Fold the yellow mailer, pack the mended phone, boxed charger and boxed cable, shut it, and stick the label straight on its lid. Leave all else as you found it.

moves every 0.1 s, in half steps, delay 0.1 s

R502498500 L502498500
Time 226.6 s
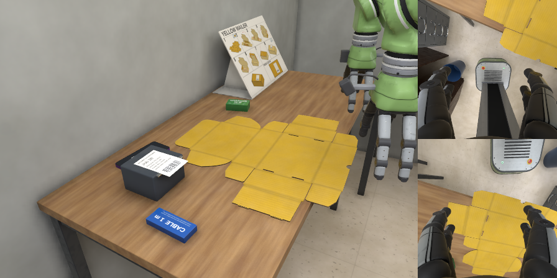C529 R598594466500600500478500402126t518426647i518574647m482574647r482426647e663557432 L576584379500600500522500598126t518574647i518426647m482426647r482574647e636548339

B501499495
B503497481
L502500500 B505495463
B506493448
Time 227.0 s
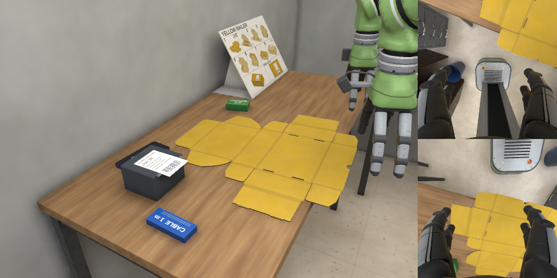C529 R601594469500600500475500403126t518426647i518574647m482574647r482426647e663557433 L576584383500600500525500597126t518574647i518426647m482426647r482574647e635548341

B507491440
B508490438
B508491442
B506493453
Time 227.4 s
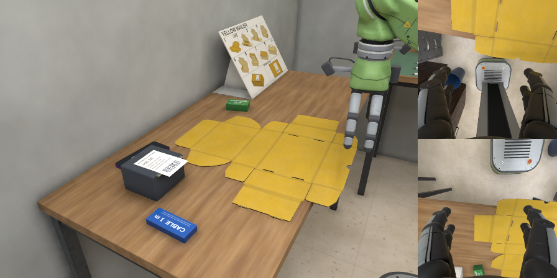C529 R616594486500600500458500409126t518426647i518574647m482574647r482426647e671557438 L576584406500600500542500591126t518574647i518426647m482426647r482574647e627548352

R501498496 B503496468
B501499486
hold
hold
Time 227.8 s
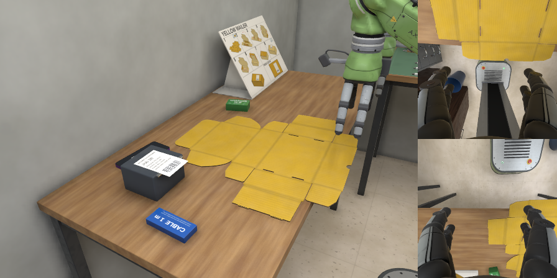C529 R624594492500600500451500413126t518426647i518574647m482574647r482426647e676557440 L578584415500600500549500587126t518574647i518426647m482426647r482574647e623548359

hold
hold
hold
hold
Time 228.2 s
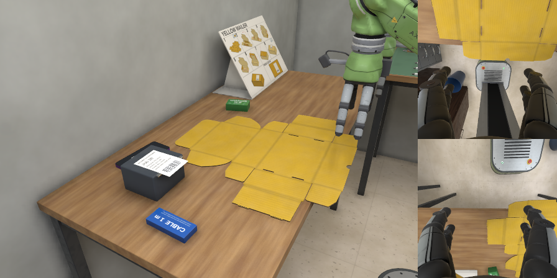C529 R624594491500600500451500413126t518426647i518574647m482574647r482426647e675557440 L577584415500600500549500587126t518574647i518426647m482426647r482574647e623548359

hold
hold
R502500498 L502500498
R502510498e500510500 L502510498e500510500
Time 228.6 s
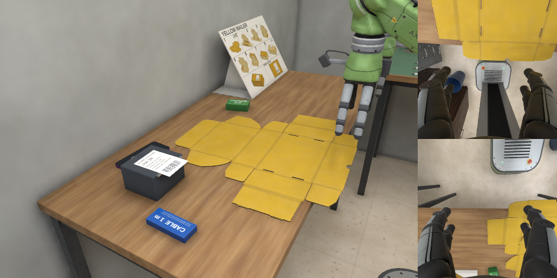C529 R624594491500600500451500413126t518426647i518574647m482574647r482426647e675557441 L577584415500600500549500587126t518574647i518426647m482426647r482574647e623548359

R502524500e500526500 L502526500e500526500
R502536500e500538500 L502536500e500538500
R500538500e500540500 L500538500e500540500
R500530498e500530500 L500528498e500530500
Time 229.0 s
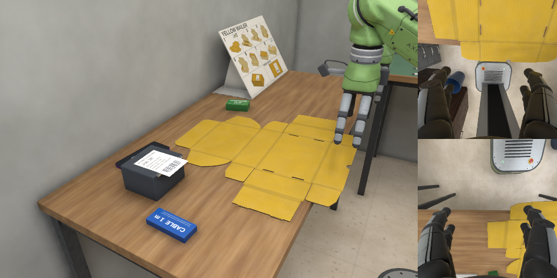C529 R624600491500600500451500413126t518426647i518574647m482574647r482426647e675562440 L577590415500600500549500587126t518574647i518426647m482426647r482574647e623553359

Re500514500 L502512498
hold
hold
hold
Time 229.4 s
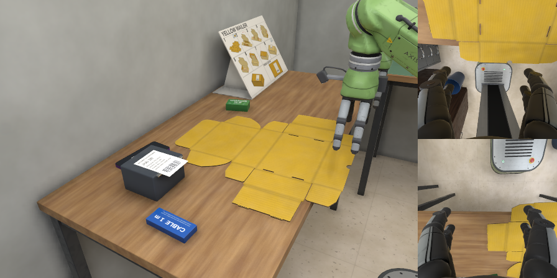C529 R623603491500600500451500413126t518426647i518574647m482574647r482426647e675566441 L577593415500600500549500587126t518574647i518426647m482426647r482574647e623557359

hold
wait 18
R483500487t500505500i500495500m500495500r500505500 L478506503500468500500t500494500i500506500m500506500r500494500
R462502475t500511500i500489500m500489500r500511500 L457512507502436500500t500489500i500511500m500511500r500489500e474510524
R453502473t500511500i500489500m500489500r500511500e486496509 L447512509502424500500t500489500i500512500m500512500r500488500e470506525
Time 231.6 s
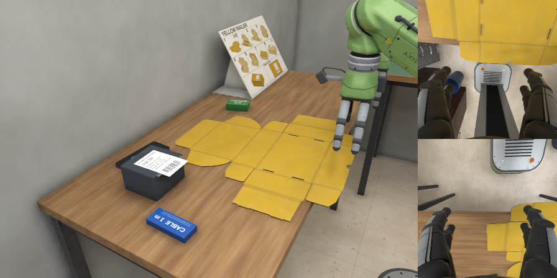C529 R622603490500600500451500413126t518427647i518572647m482572647r482427647e675566441 L576594415500600500541500591126t518573647i518427647m482427647r482573647e622558360

R453502473t500509499i500489499m500489499r500511499e485492507 L447512509502422500500t500491500i500511500m500511500r500489500e472498522
R455500473t500507500i500489500m500489500r500511500e485494507 L449512509502422500500t500493500i500511500m500511500r500489500e470498521
R455500471t500506500i500489500m500489500r500511500e483496508 L451512508502424500500t500495500i500511500m500511500r500489500e470500521
R455500471t500506500i500488500m500488500r500512500e481494508 L449512509502424500500t500495500i500511500m500511500r500489500e468500521
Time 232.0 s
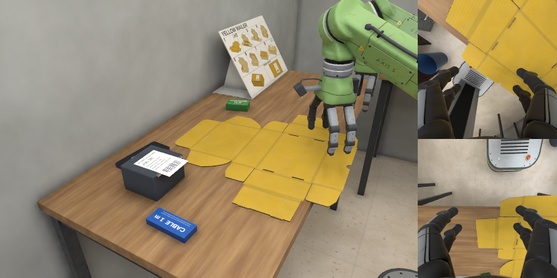C529 R612604484501600500451500413101t518441647i518557647m482557647r482443647e672565443 L564597417501600501484499599101t518559647i518442647m482442647r482558647e616558365

R455502473t500506500i500489499m500489499r500511499e479492506 L449512509502422498500t500494500i500511498m500511498r500489498e464506522
R455502473t500507500i500496500m500496500r500504500e477490507 L448512507502422498500t500492500i500511494m500511494r500489494e462512522
R455500473t500508500i500496499m500496499r500504499 L449512509500424498500t500491499i500512488m500512488r500488488
R455500473t500509499 L449510509500424498500t500491498i500513486m500513486r500487486
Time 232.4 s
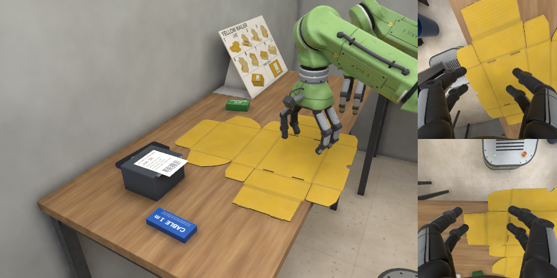C529 R602604478501600500451500413081t518448647i518545646m482545646r482455646e667563444 L552600419503600503432500574079t518552647i518457645m482457645r482543645e608559370

R455500473t500503500i500486498m500486498r500514498 L449510509502422498500t500491495i500511490m500511490r500489490
R455500473t500498500i500499499m500499499r500501499 L451512508502422498500t500491491i500504495m500504495r500496495
R455500473t500502500i500501500m500501500r500499500 L451512508500424498500t500490487i500502498m500502498r500498498
R455502473t500503499i500506500m500506500r500494500 L449512509500424498500t500489489i500501499m500501499r500499499
